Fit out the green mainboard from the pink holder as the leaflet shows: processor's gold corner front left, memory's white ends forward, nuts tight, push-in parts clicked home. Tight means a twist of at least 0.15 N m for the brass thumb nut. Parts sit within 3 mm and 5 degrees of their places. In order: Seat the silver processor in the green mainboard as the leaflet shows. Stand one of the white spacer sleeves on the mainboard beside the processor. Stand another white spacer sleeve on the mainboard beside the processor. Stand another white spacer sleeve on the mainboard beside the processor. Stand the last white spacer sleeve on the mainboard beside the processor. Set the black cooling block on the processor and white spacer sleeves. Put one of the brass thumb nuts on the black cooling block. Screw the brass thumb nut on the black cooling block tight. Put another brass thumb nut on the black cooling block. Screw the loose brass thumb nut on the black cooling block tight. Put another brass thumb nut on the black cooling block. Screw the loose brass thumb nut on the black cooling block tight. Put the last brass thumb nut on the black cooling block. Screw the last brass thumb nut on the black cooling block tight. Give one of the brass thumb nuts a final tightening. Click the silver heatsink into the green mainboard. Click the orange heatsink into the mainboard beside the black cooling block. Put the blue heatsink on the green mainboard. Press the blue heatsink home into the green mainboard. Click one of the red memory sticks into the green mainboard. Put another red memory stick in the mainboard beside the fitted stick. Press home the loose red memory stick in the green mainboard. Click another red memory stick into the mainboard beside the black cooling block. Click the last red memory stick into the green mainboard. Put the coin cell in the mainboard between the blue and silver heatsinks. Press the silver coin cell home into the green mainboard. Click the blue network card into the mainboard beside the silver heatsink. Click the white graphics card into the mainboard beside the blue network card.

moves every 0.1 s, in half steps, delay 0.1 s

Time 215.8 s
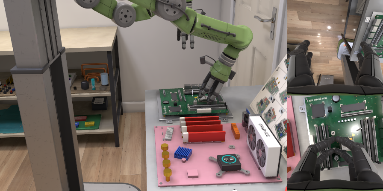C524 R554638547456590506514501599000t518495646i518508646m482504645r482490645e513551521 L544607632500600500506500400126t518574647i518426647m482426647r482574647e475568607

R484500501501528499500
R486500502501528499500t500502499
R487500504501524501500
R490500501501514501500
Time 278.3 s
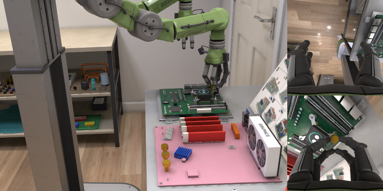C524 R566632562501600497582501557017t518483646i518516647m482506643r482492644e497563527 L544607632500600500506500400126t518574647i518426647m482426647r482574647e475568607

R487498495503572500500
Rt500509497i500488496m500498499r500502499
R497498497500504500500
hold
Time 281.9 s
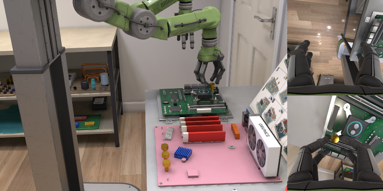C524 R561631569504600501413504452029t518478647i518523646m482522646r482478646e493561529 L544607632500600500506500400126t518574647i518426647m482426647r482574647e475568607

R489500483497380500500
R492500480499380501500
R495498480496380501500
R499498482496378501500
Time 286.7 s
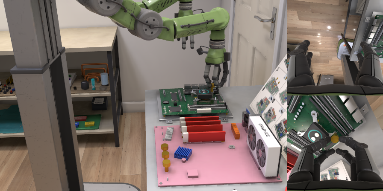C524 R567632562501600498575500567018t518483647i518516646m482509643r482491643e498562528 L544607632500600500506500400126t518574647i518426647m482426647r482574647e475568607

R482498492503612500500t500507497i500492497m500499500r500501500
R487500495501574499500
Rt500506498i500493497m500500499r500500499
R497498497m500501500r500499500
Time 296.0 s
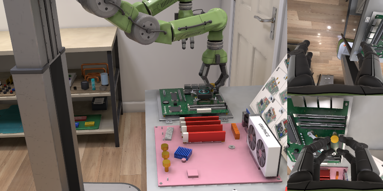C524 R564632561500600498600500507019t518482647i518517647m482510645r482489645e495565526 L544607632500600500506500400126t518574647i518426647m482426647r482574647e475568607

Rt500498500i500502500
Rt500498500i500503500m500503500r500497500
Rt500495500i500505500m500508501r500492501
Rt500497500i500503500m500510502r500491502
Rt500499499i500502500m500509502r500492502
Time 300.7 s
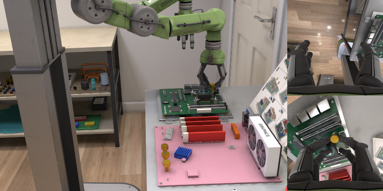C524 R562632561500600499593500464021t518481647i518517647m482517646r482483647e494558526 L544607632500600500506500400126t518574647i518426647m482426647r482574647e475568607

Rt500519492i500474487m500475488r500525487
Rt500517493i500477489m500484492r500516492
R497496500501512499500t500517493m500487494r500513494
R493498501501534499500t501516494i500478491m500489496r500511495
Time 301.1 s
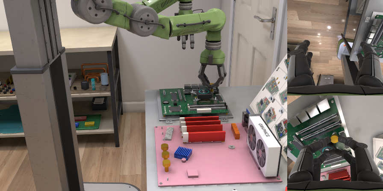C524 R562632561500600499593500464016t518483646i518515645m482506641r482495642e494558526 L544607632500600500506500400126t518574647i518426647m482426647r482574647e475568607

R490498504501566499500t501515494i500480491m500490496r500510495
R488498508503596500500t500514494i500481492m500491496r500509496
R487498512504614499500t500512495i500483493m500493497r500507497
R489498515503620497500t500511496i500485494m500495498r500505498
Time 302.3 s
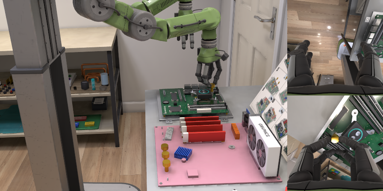C524 R561632569504600501412504452017t518483646i518517646m482508643r482493643e493562529 L544607632500600500506500400126t518574647i518426647m482426647r482574647e475568607

R518498499504620499500t500506498i500490497r500501500
R517498495504620499500i500488496m500498499r500502499
R517498492504622499500t500507497
R515498489501622499500m500498500
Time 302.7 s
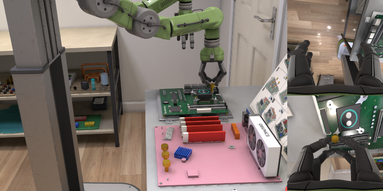C524 R565632570504600500403504525017t518483646i518517646m482508643r482493643e496561530 L544607632500600500506500400126t518574647i518426647m482426647r482574647e475568607

R513498485501622499500t500506498i500489497m500499500r500501500
R509498483503620497500
R507498480503620497500
R502498479504620499500
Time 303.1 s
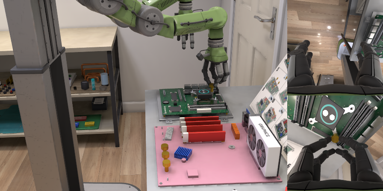C524 R568632567504600498457504590017t518483646i518517646m482507643r482493643e498560531 L544607632500600500506500400126t518574647i518426647m482426647r482574647e475568607

R498498480504622499500t500506498i500491497m500501500r500500499
R494498479503622500500t500505498r500499500
R491498481503620500500i500493497m500502501r500498501
R488498484503620500500
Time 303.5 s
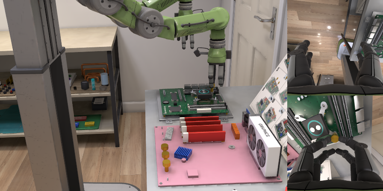C524 R568632563502600497550501586018t518483646i518516646m482508643r482492643e498562528 L544607632500600500506500400126t518574647i518426647m482426647r482574647e475568607

R484498485501622499500i500491497m500500501r500501500
R482498489503622497500t500507497i500490497m500498499r500502499
R483498494503594497500
R490498495503550500500i500491497
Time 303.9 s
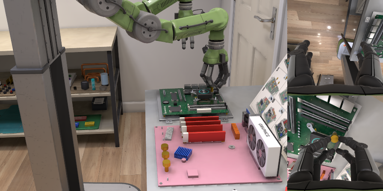C524 R565632561501600498596500528018t518483646i518516646m482509644r482492644e496564527 L544607632500600500506500400126t518574647i518426647m482426647r482574647e475568607

Ri500490496
Rt500508497m500498499r500502499
Ri500489496
Rt500504499i500494498m500499500r500501500
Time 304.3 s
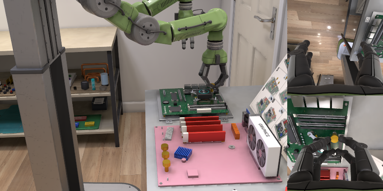C524 R564632561500600499600500507017t518483646i518516646m482507643r482493643e495565526 L544607632500600500506500400126t518574647i518426647m482426647r482574647e475568607

Rt501500500i500500501m500501500r500499500
Rt500499500i500501500
Rt500498500i500502500m500502500r500498500
Ri500502499m500503500r500497500
Rt500498500i500503500m500504501r500496501
Rt500497500i500504500m500508502r500491502
Rt500498500i500504500m500509502r500490502
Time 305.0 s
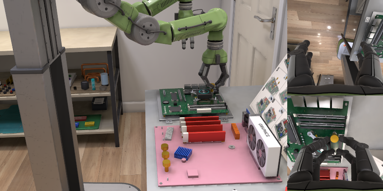C524 R564632561500600499600500507023t518480647i518519646m482511643r482490643e495565526 L544607632500600500506500400126t518574647i518426647m482426647r482574647e475568607

Rm500508502r500491502
Rm500506502r500494502
R500498500500486500500
R503498500499464499500r500498501
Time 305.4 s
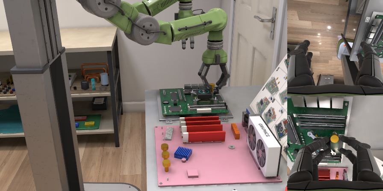C524 R564632561500600499600500507029t518478647i518522646m482520646r482480646e495565526 L544607632500600500506500400126t518574647i518426647m482426647r482574647e475568607

R507496502497434500500m500501500
R511494503497406500500m500501500
R514492509497386500500
R511494512497378500500
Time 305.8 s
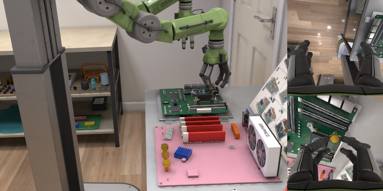C524 R566632561501600498588500548029t518478647i518523646m482522647r482478647e497563527 L544607632500600500506500400126t518574647i518426647m482426647r482574647e475568607

R508496514496378501500
R504496516496378501500
R499496517499380501500
R495500515499380501500
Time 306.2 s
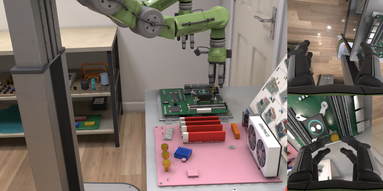C524 R568631565503600497520503598029t518478647i518523646m482522647r482478647e499560530 L544607632500600500506500400126t518574647i518426647m482426647r482574647e475568607

R491500514497380500500
R488498514497378500500
R485498511497378500500
R484498509497380500500
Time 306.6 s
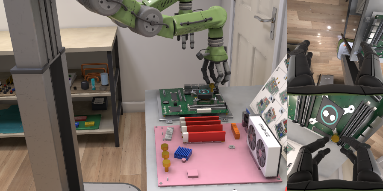C524 R567631568504600498438504579029t518478647i518523646m482522647r482478647e498560531 L544607632500600500506500400126t518574647i518426647m482426647r482574647e475568607

R480500505496380501500
R479498500496380501500
R480498496497378500500
R480500493499378501500
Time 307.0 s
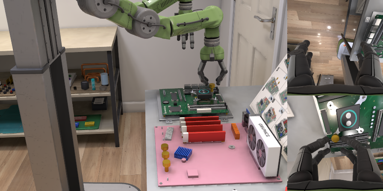C524 R564631570505600499400505504029t518478647i518523646m482522647r482478647e495561530 L544607632500600500506500400126t518574647i518426647m482426647r482574647e475568607

R482500489499378501500
R485498487497380500500
R488498484497380500500
R489498483496380501500
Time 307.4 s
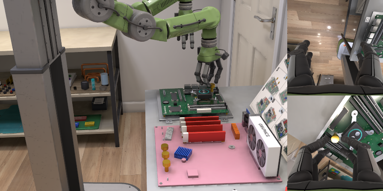C524 R560631568504600502432504426029t518478647i518523646m482522647r482478647e492563528 L544607632500600500506500400126t518574647i518426647m482426647r482574647e475568607

R494498481496378501500
R498500480497378500500
R502498482497380500500
R504500480496380501500
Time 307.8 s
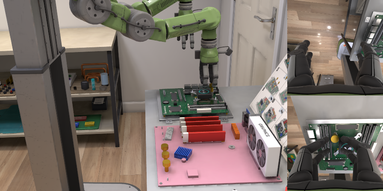C524 R560631565502600501513501401029t518478647i518523646m482522647r482478647e491562526 L544607632500600500506500400126t518574647i518426647m482426647r482574647e475568607

R509500483496378501500
R513502485499378501500
R510500491499404501500
R503500494499452499500
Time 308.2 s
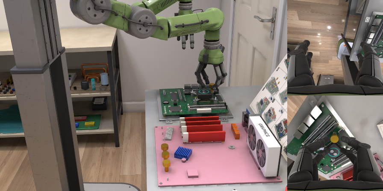C524 R561632562500600500584500445029t518478647i518523646m482522647r482478647e493559526 L544607632500600500506500400126t518574647i518426647m482426647r482574647e475568607

R500498497499486499500
hold
hold
Rt500505500i500495500m500495500r500505500
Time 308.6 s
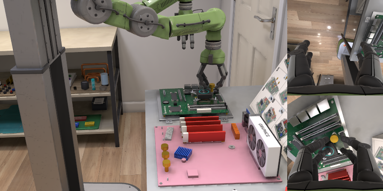C524 R562632561501600499594499465029t518478647i518523646m482522647r482478647e494558526 L544607632500600500506500400126t518574647i518426647m482426647r482574647e475568607

hold
Rt500505500i500495500m500495500r500506500
Rt501500500i500495500m500495500r500506500
Rt500499500i500495500m500495500r500506500
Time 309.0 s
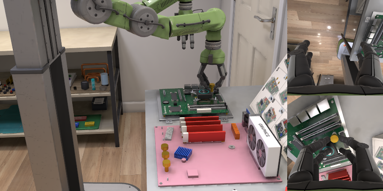C524 R562632561500600499594499465021t518481647i518518647m482518647r482483647e494558526 L544607632500600500506500400126t518574647i518426647m482426647r482574647e475568607

Ri500495500m500495500r500506500
Ri500501500m500495500r500506500
Rm500495500r500506500
Rm500495500r500506500
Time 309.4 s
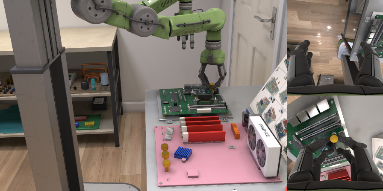C524 R562632561501600499593499464020t518480647i518516647m482512647r482490647e494558526 L544607632500600500506500400126t518574647i518426647m482426647r482574647e475568607

Rm500494500
Rt500502499i500498499m500499499r500502499
Rt500515495i500481492m500483491r500518490
Rt500526488i500465481m500468478r500533477
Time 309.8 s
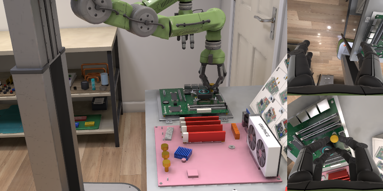C524 R562632561501600499593499464021t518480647i518517647m482508647r482494647e494558526 L544607632500600500506500400126t518574647i518426647m482426647r482574647e475568607

Rt500532482i500457471m500459468r500541467
R496498498501514501500i500458472m500460469r500539468
R493498501503536500500i500459473m500461471r500539469
R490500504501566499500
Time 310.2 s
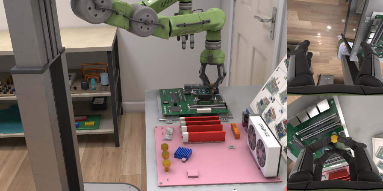C524 R562632561500600500591500458014t518483646i518513646m482506645r482497645e494559526 L544607632500600500506500400126t518574647i518426647m482426647r482574647e475568607

R487500509501594499500t501528485i500462476m500464474r500536473
R487500512503612500500t501524489i500467482m500469480r500532479
R489500515504620499500t501519491i500473486m500474484r500526483
R494500517504622499500t500518492i500475487m500476486r500524485
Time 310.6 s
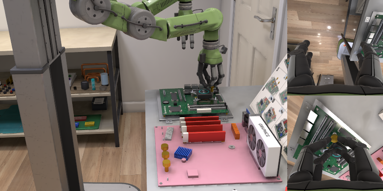C524 R560632563501600500554500416014t518483646i518514646m482506645r482496645e492561526 L544607632500600500506500400126t518574647i518426647m482426647r482574647e475568607

R498500518504622499500
R503500519504620499500t500519492i500473486m500475485r500526484
R506500516504620499500t500520491i500471485m500474484r500527483
R511498515504620499500i500470484m500473483r500528482
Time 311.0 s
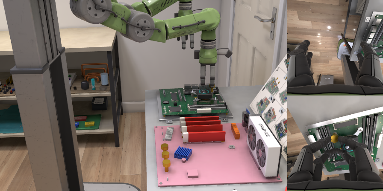C524 R559632566502600502471502404015t518483646i518515646m482506645r482496646e491563527 L544607632500600500506500400126t518574647i518426647m482426647r482574647e475568607

R514498512503620500500t501521490i500469483m500471482r500529481
R517498509501620499500i500468482r500530480
R518498505503620497500t501523489i500467481m500470480r500531479
R520498501503620497500i500466480m500469479r500532478
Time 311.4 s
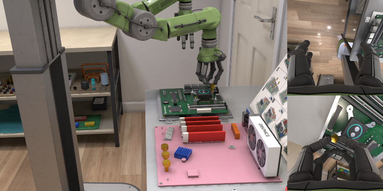C524 R561632569503600500409503459015t518484646i518514646m482506645r482496646e493562529 L544607632500600500506500400126t518574647i518426647m482426647r482574647e475568607

R521498497503620497500t500524488i500465480m500468479r500533477
R520498492503620497500i500464479m500467478
R518500487503620497500t500519490i500467481m500470480r500531479
R515502484504620499500t500516492i500469483m500470481
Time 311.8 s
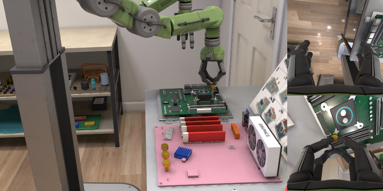C524 R565631570504600499410505543008t518490644i518513646m482506645r482496645e497560531 L544607632500600500506500400126t518574647i518426647m482426647r482574647e475568607

R514504479504620499500t500516492i500471485m500471482r500530480
R509504478503620497500t500517491i500470483m500470480r500531479
R505504476501622499500m500469479r500532478
R502504476501622499500t501518490i500468481m500468478r500533477
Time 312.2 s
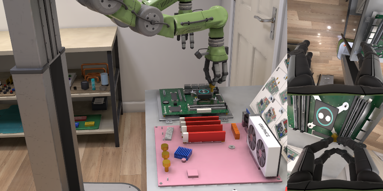C524 R568631567503600498473503596007t518489644i518512645m482506645r482496645e499559530 L544607632500600500506500400126t518574647i518426647m482426647r482574647e475568607

R497504476501620499500t501519490i500467481m500467478r500534476
R493504477503622497500t501520489i500467480m500466477r500535475
R487506480501622499500t501521488i500466479m500465475r500536474
R487506482501596499500t501522487i500466478m500464474r500536473
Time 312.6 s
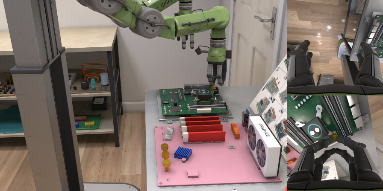C524 R568631563502600498555501583006t517488644i518511645m482506645r482496645e499561528 L544607632500600500506500400126t518574647i518426647m482426647r482574647e475568607

R491506490500550500500t502523487i500465477m500463473r500537472
Rt502524486i500464475m500462472r500538470
Ri500463474m500462471r500539469
R496506496
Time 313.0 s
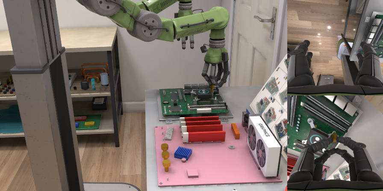C524 R566631562501600498585500553007t516488644i518511645m482506645r482497645e497563527 L544607632500600500506500400126t518574647i518426647m482426647r482574647e475568607

Rt502522487i500466478m500465475r500535473
Rt501510495i500482491m500483490r500516489
Rt501496501i500503500m500507500r500491499
Rt501490502i500511502m500516501r500482501
Rt501489503i500514503
Rt502487503i500513503
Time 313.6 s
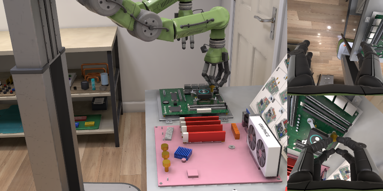C524 R567631562501600498585500552010t517487644i518513644m482511645r482489645e497563527 L544607632500600500506500400126t518574647i518426647m482426647r482574647e475568607

Rt502487504i500504501
Rt501493502
Rt500502499
Rt500504499
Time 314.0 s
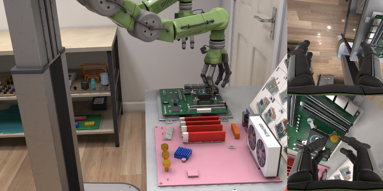C524 R566632561501600498585501552034t519473648i518523647m482522646r482479646e497563527 L544607632500600500506500400126t518574647i518426647m482426647r482574647e475568607

Rt500504499
hold
hold
R500498500500484500500
R501498501500470500500
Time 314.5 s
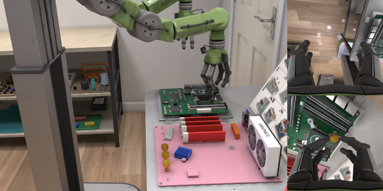C524 R566632561501600498585501552029t519478647i518523647m482522646r482479646e497563527 L544607632500600500506500400126t518574647i518426647m482426647r482574647e475568607

R500496500500476500500
hold
hold
hold
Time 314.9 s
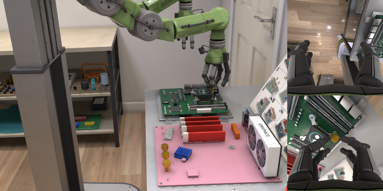C524 R567632562501600497577501564029t519478647i518523647m482522646r482479646e498562528 L544607632500600500506500400126t518574647i518426647m482426647r482574647e475568607

Rt500505500i500494499m500496500r500504500
hold
Rt500505500i500494499m500496500r500504500
Rt500505500i500495500m500496500r500504500
Rt499500500i500501500m500496500r500504500
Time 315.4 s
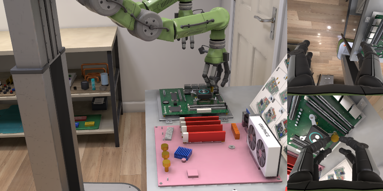C524 R567632562501600497577501564019t519482647i518518646m482518646r482482646e498562528 L544607632500600500506500400126t518574647i518426647m482426647r482574647e475568607

Ri500501500m500496500r500504500
R499500499t500500499m500496500r500504500
Rm500496500r500504500
Rm500496500r500504500
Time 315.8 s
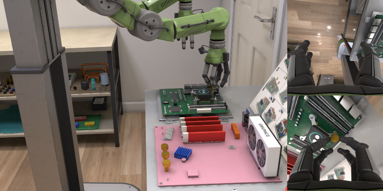C524 R567632562501600497577501564021t518482647i518518647m482513646r482487646e498562528 L544607632500600500506500400126t518574647i518426647m482426647r482574647e475568607

Rm500496500r500504500
Rm500496500r500504500
Rm500496500r500504500
Rm500496500r500504500
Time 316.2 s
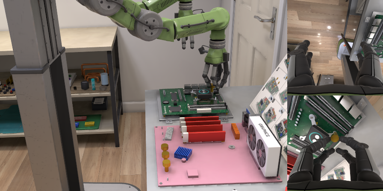C524 R567632562501600497577501564021t518482647i518518647m482509646r482492646e498562528 L544607632500600500506500400126t518574647i518426647m482426647r482574647e475568607

Rt500505498i500492497m500493497r500507497
Rt500518493i500475489m500477487r500523487
Rt500528486i500462478m500464474r500536474
Rt500530483i500459474m500462470r500538470
Rt500529484i500462476m500463472r500537472
R493504495500512500500t500523487i500467479m500465474r500536474
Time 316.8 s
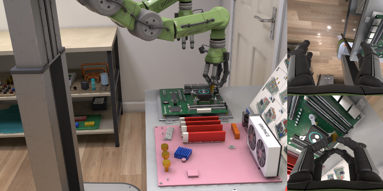C524 R567631562501600498577501564005t518489644i518510644m482505645r482495645e498562528 L544607632500600500506500400126t518574647i518426647m482426647r482574647e475568607

R492504494500532500500i500466478m500464473r500536473
R488506492501560499500t500524486i500465477m500463472r500537472
R483506491501590499500t501525485i500464476m500462471r500538471
R485506492501584499500
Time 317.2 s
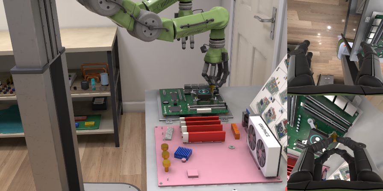C524 R566631562501600498589500546006t516489644i518510644m482505645r482496645e497563527 L544607632500600500506500400126t518574647i518426647m482426647r482574647e475568607

R490506495501548501500
R494506497
hold
hold
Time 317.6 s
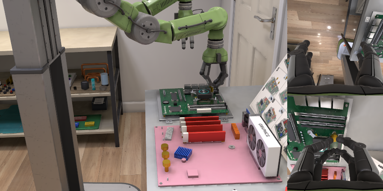C524 R565631561501600499599500511006t516489644i518510644m482505645r482496645e496565526 L544607632500600500506500400126t518574647i518426647m482426647r482574647e475568607

Rt502523487i500467479m500466475r500534475
Rt502510495i500483491m500484489r500516489
Rt501495501i500504501m500508500r500492500
Rt501490503i500512503m500517502r500483502
Rt501488503i500514503
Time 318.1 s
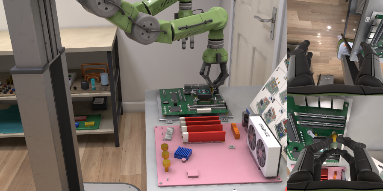C524 R565631561501600499599500511007t516488644i518511644m482508644r482492644e496565526 L544607632500600500506500400126t518574647i518426647m482426647r482574647e475568607

Rt502487503
Rt502487503i500503500
Rt503492502r500498500
Rt501501500
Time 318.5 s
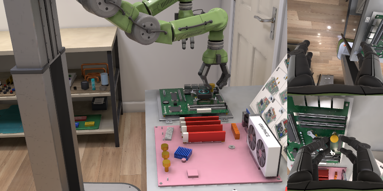C524 R564632561500600499600500510033t518474647i518523647m482521647r482479647e495565526 L544607632500600500506500400126t518574647i518426647m482426647r482574647e475568607

Rt500504499
hold
Rt500502500
Rt500501500
R496492496t500499500i500501500m500502500r500498500e500514500
